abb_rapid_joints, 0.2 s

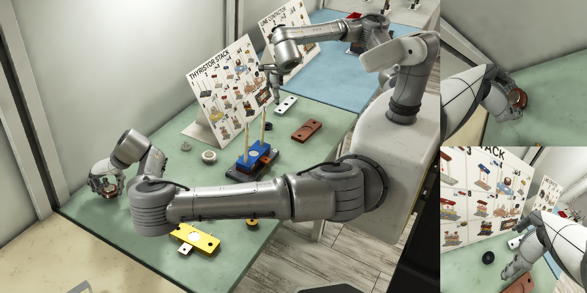R joints 69 75 -60 116 -121 101 -78, 565 -336 154, 0 0 -100, 64 -77 0, 98, tips 9 -7 134, 25 104 137, 7 109 135, -11 43 71. L joints 72 55 -86 91 47 -66 93, 774 307 42, 0 0 -100, -89 -46 0, 45, tips 14 -20 134, 26 -81 135, 7 -81 135, -11 -45 61. Torso joints 656. Base. Camera -81 903 987, 46 -64 -62, -81 -58 0
T_ROB_R: MoveAbsJ [69.5,75.0,-59.9,115.7,-121.1,100.8,-78.0], vmax, fine, tool0;
T_ROB_R: g_MoveTo 97.9;
T_ROB_R: Set_thumb [9.2,-7.2,133.5];
T_ROB_R: Set_index [25.3,104.4,137.1];
T_ROB_R: Set_middle [6.9,109.4,135.3];
T_ROB_R: Set_ring [-10.8,43.2,71.0];
T_ROB_L: MoveAbsJ [71.8,55.4,-85.9,90.5,46.6,-66.4,92.9], vmax, fine, tool0;
T_ROB_L: g_MoveTo 45.2;
T_ROB_L: Set_thumb [13.5,-19.7,134.0];
T_ROB_L: Set_index [25.8,-81.1,135.1];
T_ROB_L: Set_middle [6.8,-81.1,135.4];
T_ROB_L: Set_ring [-10.9,-45.1,61.4];
Set_torso [655.8];
Set_base [0.0,0.0,0.0];

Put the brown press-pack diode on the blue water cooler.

T_ROB_R: MoveAbsJ [69.1,74.9,-60.1,115.9,-121.4,100.6,-77.7], vmax, fine, tool0;
T_ROB_R: g_MoveTo 98.4;
T_ROB_R: Set_thumb [9.5,-8.0,133.2];
T_ROB_R: Set_index [25.8,109.4,135.2];
T_ROB_R: Set_middle [6.9,109.7,135.3];
T_ROB_R: Set_ring [-10.8,43.2,71.1];
T_ROB_L: MoveAbsJ [74.7,57.2,-85.3,96.4,48.4,-70.1,93.4], vmax, fine, tool0;
T_ROB_L: g_MoveTo 30.3;
T_ROB_L: Set_thumb [17.5,-64.6,117.1];
T_ROB_L: Set_index [22.9,-56.3,128.2];
T_ROB_L: Set_middle [5.9,-57.5,126.2];
T_ROB_L: Set_ring [-10.9,-47.0,60.4];
Set_torso [659.4];
Set_base [-0.1,0.0,0.0];
